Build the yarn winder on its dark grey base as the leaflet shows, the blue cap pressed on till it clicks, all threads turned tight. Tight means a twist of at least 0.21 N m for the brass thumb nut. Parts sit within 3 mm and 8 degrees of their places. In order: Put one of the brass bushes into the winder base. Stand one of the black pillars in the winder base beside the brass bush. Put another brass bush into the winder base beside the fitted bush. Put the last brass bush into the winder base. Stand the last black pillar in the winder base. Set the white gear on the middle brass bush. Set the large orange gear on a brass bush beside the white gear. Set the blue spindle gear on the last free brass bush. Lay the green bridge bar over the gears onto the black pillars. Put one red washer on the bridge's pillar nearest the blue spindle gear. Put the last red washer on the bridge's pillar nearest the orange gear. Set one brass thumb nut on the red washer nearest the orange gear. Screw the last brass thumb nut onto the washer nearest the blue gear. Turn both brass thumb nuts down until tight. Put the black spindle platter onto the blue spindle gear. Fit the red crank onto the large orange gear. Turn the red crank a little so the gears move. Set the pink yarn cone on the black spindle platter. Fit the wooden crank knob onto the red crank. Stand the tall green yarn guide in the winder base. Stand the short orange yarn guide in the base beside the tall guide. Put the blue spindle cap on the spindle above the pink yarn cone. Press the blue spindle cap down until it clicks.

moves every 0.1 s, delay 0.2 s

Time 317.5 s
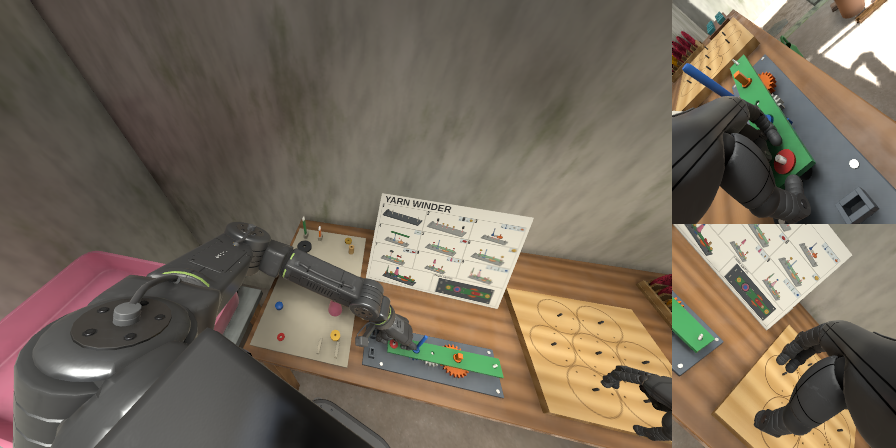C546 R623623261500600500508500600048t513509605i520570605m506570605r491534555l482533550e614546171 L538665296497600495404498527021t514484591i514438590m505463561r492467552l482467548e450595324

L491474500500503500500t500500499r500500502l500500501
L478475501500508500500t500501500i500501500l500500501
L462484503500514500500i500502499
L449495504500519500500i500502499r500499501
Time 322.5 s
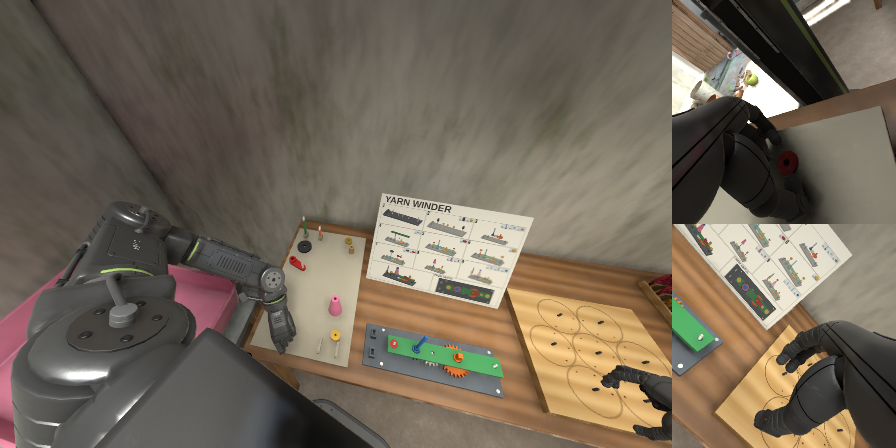C546 R623623261500600500508500600048t513509605i520570605m506570605r491534555l482533550e615546171 L460674304500600500467500594018t514482591i514439592m505463562r492466556l482467549e408575316

Lt500498500i500505500
Li500505500
Lt500498500i501505500
Lt500497500i500505500
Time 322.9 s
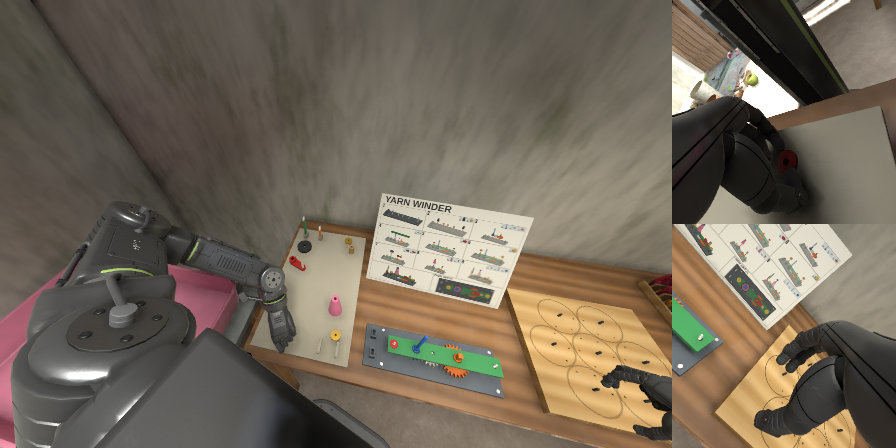C546 R623623261500600500508500600048t513509605i520570605m506570605r491534555l482533550e615546171 L460674304500600500467500594011t514478591i515445592m505463562r492466556l482467549e408575316

Lt500499500i500501500
Lt500498499i500502499r500500499
Lt501496498i501504498m500500497r500500497l501500498
hold
Lt501495498i501505498
Lm500500497r500500498l500500498
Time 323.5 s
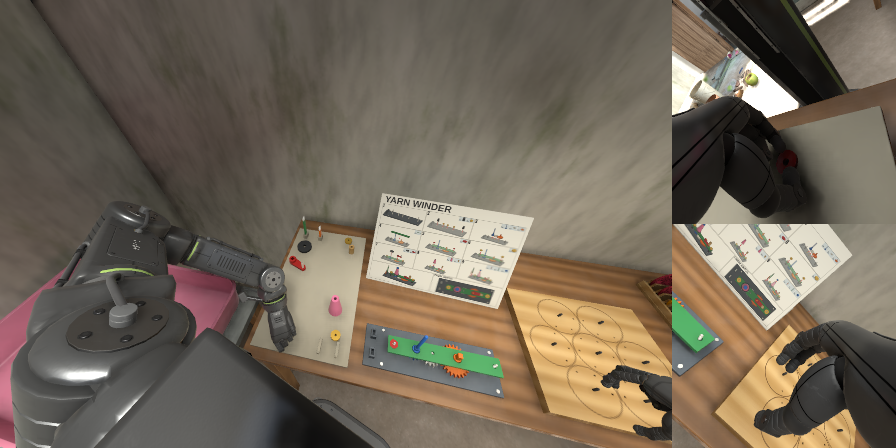C546 R623623261500600500508500600048t513509605i520570605m506570605r491534555l482533550e615546171 L460674304500600500467500594010t515477591i515447592m505463560r492466554l482467548e408575316

L499501499t500496498r499500498
Lm500500497r499500498l500500498
Lm500500497r500500498l500499498
hold
hold
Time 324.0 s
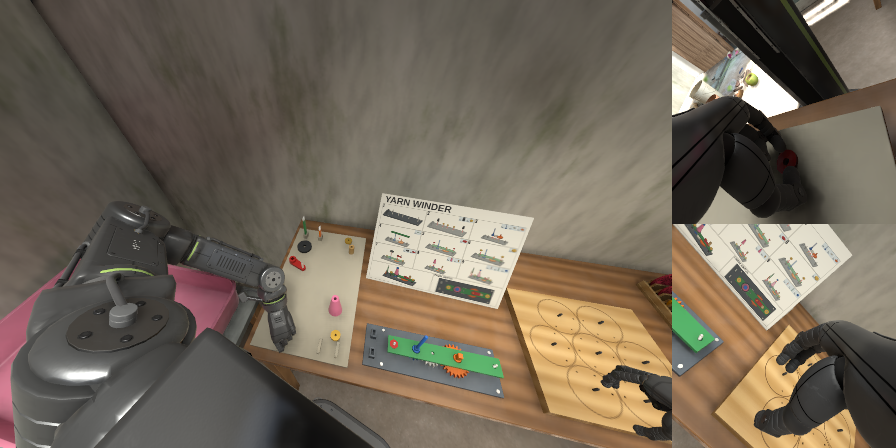C546 R623623261500600500508500600048t513509605i520570605m506570605r491534555l482533550e615546171 L460674304500600500467500594010t515477591i515447592m505463556r492466551l482467545e408575316

L510494500r500499499l500499499
L521486501500499500500
L535480502500493500500
L545477503500487500500t500497499i501504499
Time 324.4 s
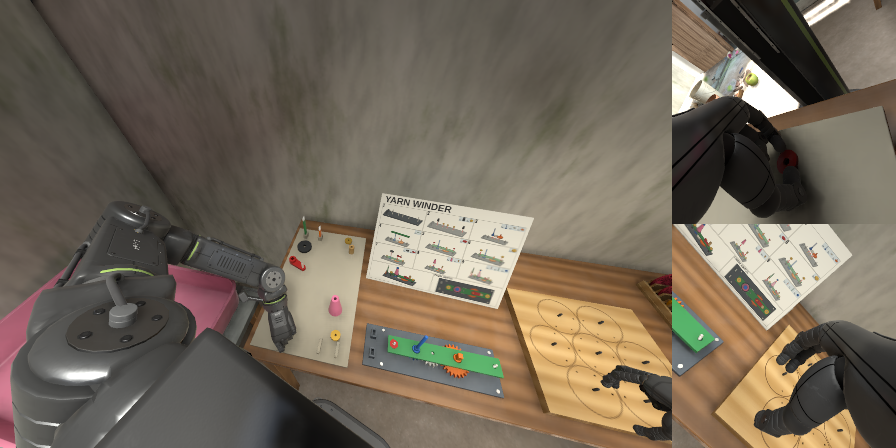C546 R623623261500600500508500600048t513509605i520570605m506570605r491534555l482533550e615546171 L462673304500600500467500594009t515477591i515447592m505463554r492465549l482465544e409575317

L554475503500483500500i500504499m500500501l500501501
L561473503500482499500m500500502r500500501
L565472503500482499500e526501517
L567472503500482499500t500498498l501500501e531501519
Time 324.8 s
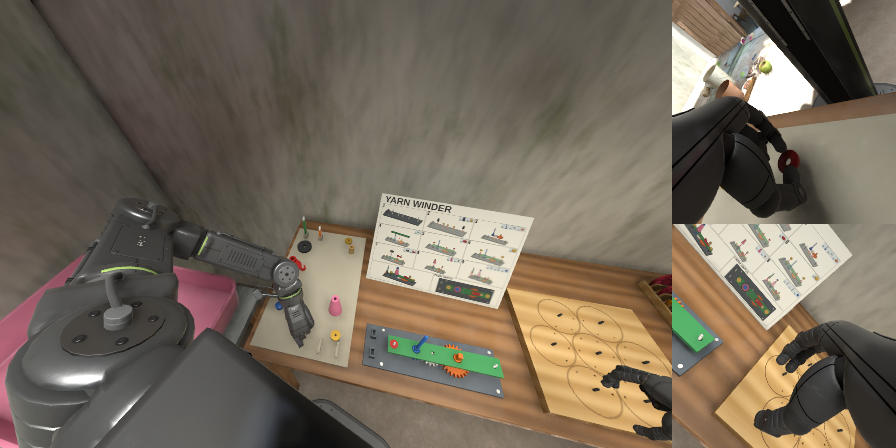C546 R623623261500600500508500600048t513509605i520570605m506570605r491534555l482533550e615546171 L478665305499600500453500588009t515477591i515447592m505463555r492465549l482466545e413575320

L567472503500483499500e535500520
L568472503500483499500t500497498i501504498
L568472502500482499500i501505497
L568473499500482499500t499496498m500500499r500500499l500500499
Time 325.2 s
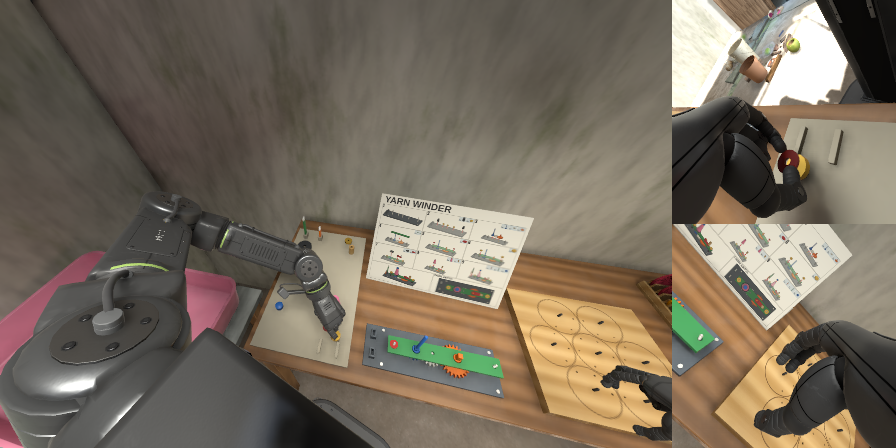C546 R623623261500600500508500600048t513509605i520570605m506570605r491534555l482533550e615546171 L499657306500600500437500578009t515477591i515447592m505463556r492465550l482466545e423575326

L569475497500482499500i501506497
L569476494500482500500m500500498r499499499
L570477492500482500500r499499499l500499499e554499513
L569479490500481499500e556498510
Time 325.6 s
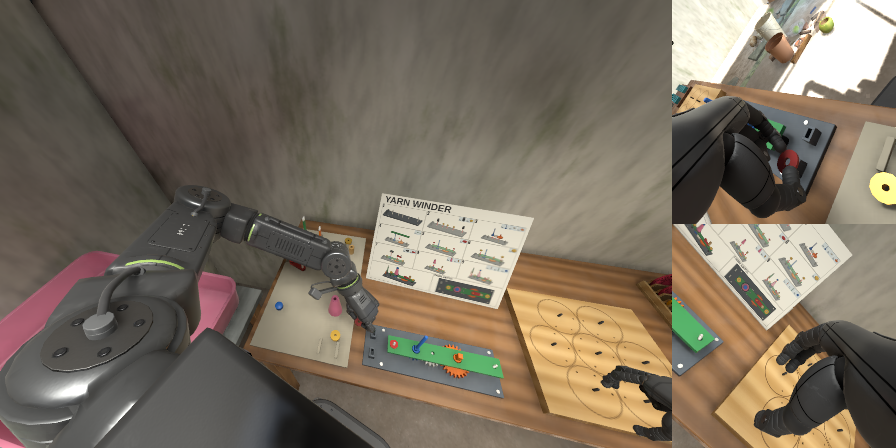C546 R623623261500600500508500600048t513509605i520570605m506570605r491534555l482533550e615546171 L520649306500600500424500565009t514477591i515447592m505463555r492465549l482466545e437576331

L570480487500482499500e558501506
L569482485500482499500e559504501
L569483483500482499500e561507496
L569485481500482499500e562509491
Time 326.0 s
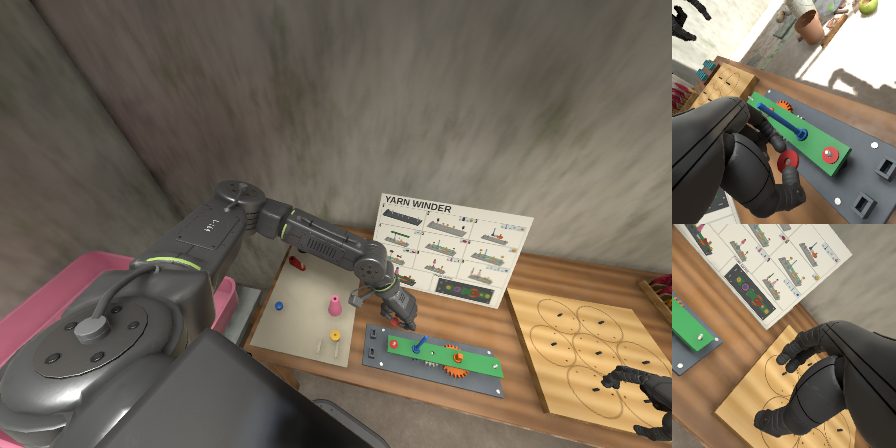C546 R623623261500600500508500600048t513509605i520570605m506570605r491534555l482533550e614546171 L542643302499600500413499549009t514477591i515447592m505463554r491464549l482465544e455576333

L569487478501482499500e564510486
L568489476501482499500e564511481
L568489475501482499500e564509477
L567490474500482499500e563508472
